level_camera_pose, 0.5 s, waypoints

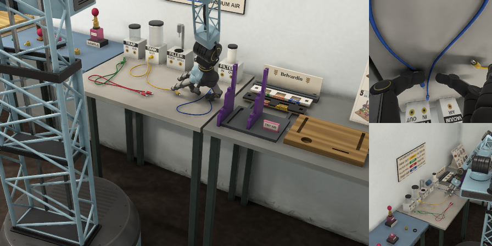R 102 819 1583, 0 91 40, -90 -17 39, 20, tips 0 -23 158, 30 125 157, 0 21 160, -30 125 157. Camera 830, 1 52 86, 100 -3 0
R525705646500591540410483539020t500500500i500500500m500500500r500500500

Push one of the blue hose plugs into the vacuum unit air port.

R526703646500591540410482539021i500500501
